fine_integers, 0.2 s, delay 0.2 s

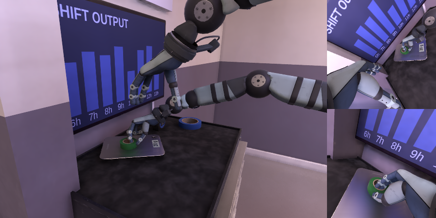R 738 -78 38, 7 52 -85, 96 20 19, 10, tips 13 26 104, 19 47 105, 5 49 105, -9 36 47. L 555 77 246, 0 0 -100, -100 0 0, 81, tips 13 10 103, 18 -89 104, 3 -89 105, -11 -90 102. Camera 352 440 357, 44 -85 -29, -88 -47 2
73779,-7770,3842,-17045,-21992,-6781,973,1257,2592,10404,1938,4725,10533,511,4925,10465,-863,3585,4715,55539,7684,24562,22204,-22215,-27,8060,1259,1028,10332,1776,-8898,10428,338,-8947,10526,-1057,-9014,10208

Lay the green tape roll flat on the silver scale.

73769,-7763,3843,-17045,-21996,-6777,1333,1246,2393,10421,1955,4936,10548,514,5122,10483,-860,3550,4785,55556,7663,24550,22206,-22218,-6,8060,1259,1028,10332,1776,-8898,10428,338,-8947,10526,-1057,-9014,10208
